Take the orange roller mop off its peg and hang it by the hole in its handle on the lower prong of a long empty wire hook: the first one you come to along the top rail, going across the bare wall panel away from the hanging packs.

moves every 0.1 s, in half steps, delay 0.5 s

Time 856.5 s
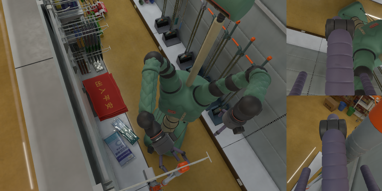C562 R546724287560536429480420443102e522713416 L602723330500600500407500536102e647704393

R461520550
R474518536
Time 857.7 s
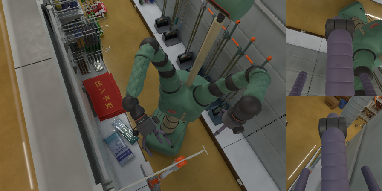C562 R529729307560537429480420443102e516708435 L601723330500600500407500536102e647704392

hold
hold
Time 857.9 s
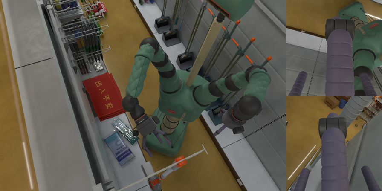C562 R529729307560537429480420443102e516708435 L601723330500600500407500536102e647704393

hold
hold
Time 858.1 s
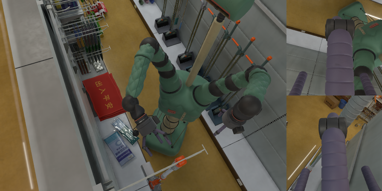C562 R529729307560537429481420443102e516708435 L601723330500600500407500536102e647704393

hold
hold
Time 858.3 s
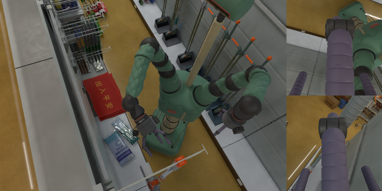C562 R529729307560537429481420443102e516708435 L601723330500600500407500536102e647704393

hold
hold
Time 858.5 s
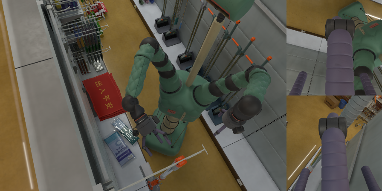C562 R529728307560537429481420443102e516708435 L601723330500600500407500536102e647704393

hold
hold
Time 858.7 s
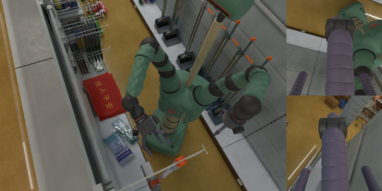C562 R529728307560537429481420443102e516708435 L601723330500600500407500536102e647704393

hold
hold
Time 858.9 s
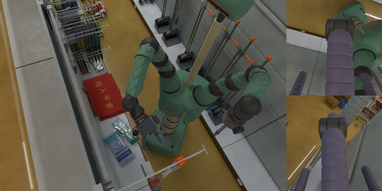C562 R529728307560537429481420443102e516708435 L601723330500600500407500536102e647704393

hold
hold
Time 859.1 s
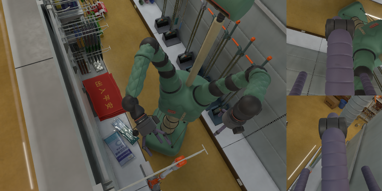C562 R529728307560537429481420443102e516708435 L601723330500600500407500536102e647704393

hold
hold
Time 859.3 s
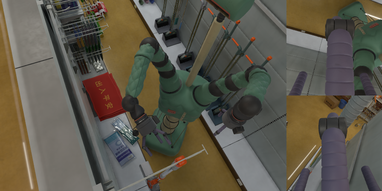C562 R529728307560537429481420443102e516708435 L601723330500600500407500536102e647704393

hold
hold
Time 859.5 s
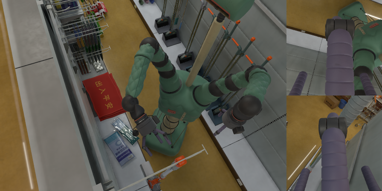C562 R529728307560537429481420443102e516708435 L601723330500600500407500536102e647704393

hold
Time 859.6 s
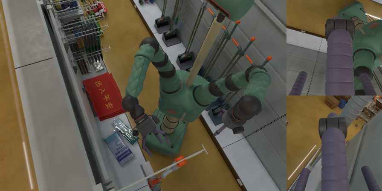C562 R529728307560537429481420443102e516708435 L601723330500600500407500536102e647704393

hold
hold
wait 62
done
